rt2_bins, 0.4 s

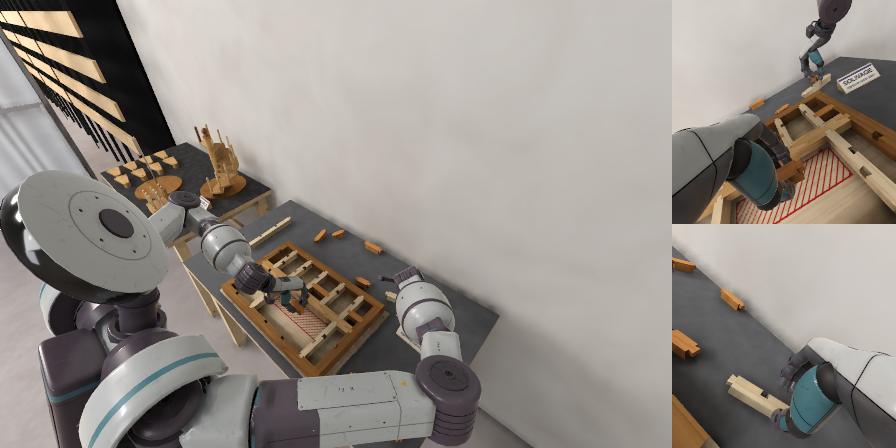R 845 -208 848, 0 1 -100, 97 24 0, 34, tips 21 31 153, 33 85 154, 9 85 154. L 497 66 894, -1 -11 -99, -100 6 0, 19, tips 22 -37 153, 34 -76 155, 9 -78 154. Base. Camera 135 -567 1848, 53 57 -63, 69 -72 -6

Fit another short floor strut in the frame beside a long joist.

0 128 127 124 128 128 128 183 128 128 128 128 128 128 128 128 128 129 51 128 125 128 134 246 128 128 128 128 128 128 128 128 128 128 128 128
